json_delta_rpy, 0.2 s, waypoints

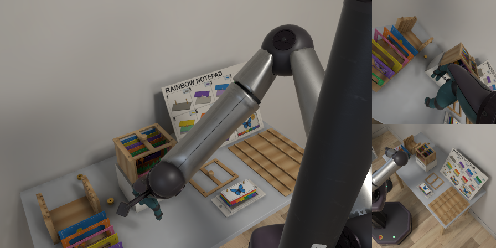R 273 423 143, 10 -10 -99, 71 71 0, 57, tips 15 11 124, 24 82 125, 6 82 125, -10 40 66, -22 39 59. Base. Camera -273 255 811, 81 10 -57, 12 -99 -1

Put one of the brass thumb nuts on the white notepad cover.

{"arm": {"position": {"x": 0.3, "y": 1.5, "z": -0.8}, "rotation": {"roll": -0.1, "pitch": 0.0, "yaw": 0.0}, "thumb": {"thumb_x": -0.2, "thumb_y": 0.1, "thumb_z": 0.0}, "index": {"index_x": 0.0, "index_y": 0.2, "index_z": 0.0}, "middle": {"middle_x": 0.0, "middle_y": 0.2, "middle_z": 0.0}, "ring": {"ring_x": -0.1, "ring_y": 0.0, "ring_z": 0.0}, "little": {"little_x": 0.3, "little_y": 0.0, "little_z": 0.1}}, "base": {"forward": 4.2, "left": 49.4, "turn_left": -0.1}}
